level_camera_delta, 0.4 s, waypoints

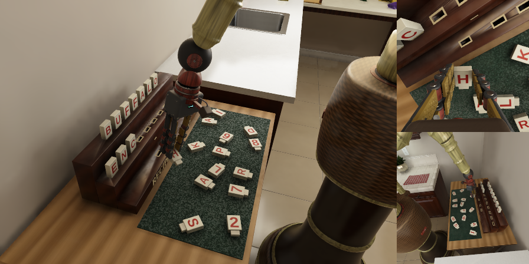R -45 547 656, -18 98 -7, 69 18 70, 33. Camera 645, 3 60 80, 100 -5 0

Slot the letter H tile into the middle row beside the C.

R472466513513473545492
